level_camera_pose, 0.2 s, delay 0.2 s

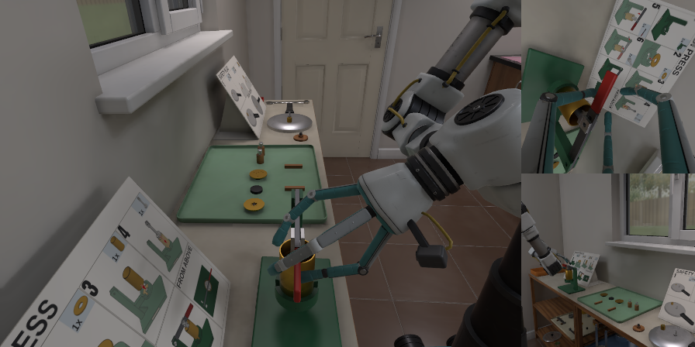R 23 329 325, -76 65 5, -64 -75 15, 53, tips 0 -32 199, 29 17 199, -29 17 199. Base. Camera 525, -2 50 87, 100 4 0
R506582331424565505436425515053t500500500i500500500m500500500 B500500500

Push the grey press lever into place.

R506582331424565505436424515055t500497500
